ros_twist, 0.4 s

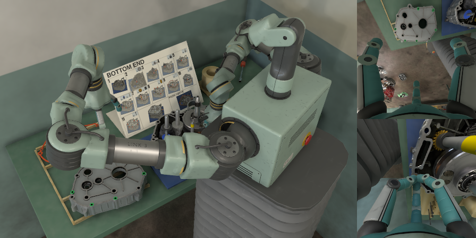R 294 -135 146, 1 1 -100, 70 -72 0, 0, tips 0 -5 146, 6 4 147, -6 3 146. L 465 261 402, 0 0 -100, 0 -100 0, 142, tips 0 82 147, 71 -41 147, -71 -41 147. Base. Camera -295 785 1295, 46 -54 -70, -76 -65 0

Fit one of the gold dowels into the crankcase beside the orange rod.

right_twist: {linear: {x: 0.000, y: 0.001, z: 0.028}, angular: {x: 0.00, y: 0.00, z: 0.00}}
right_gripper: {position: 0.000}
right_thumb: {thumb_x: 0.000, thumb_y: -0.030, thumb_z: 0.017}
right_index: {index_x: 0.039, index_y: 0.023, index_z: 0.027}
right_middle: {middle_x: -0.033, middle_y: 0.018, middle_z: 0.022}
left_twist: {linear: {x: 0.000, y: 0.000, z: 0.000}, angular: {x: 0.00, y: 0.00, z: 0.00}}
left_gripper: {position: 0.142}
left_thumb: {thumb_x: 0.000, thumb_y: 0.000, thumb_z: 0.000}
left_index: {index_x: 0.000, index_y: 0.000, index_z: 0.000}
left_middle: {middle_x: 0.000, middle_y: 0.000, middle_z: 0.000}
cmd_vel: {linear: {x: 0.000, y: 0.000}, angular: {z: 0.000}}
